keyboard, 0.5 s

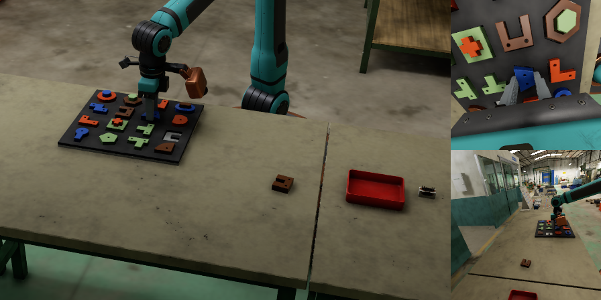R -144 1005 1703, 0 100 0, 18 -1 98, 33. Camera 1040, 3 55 84, 100 -6 0

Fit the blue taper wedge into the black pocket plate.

> f3 x10
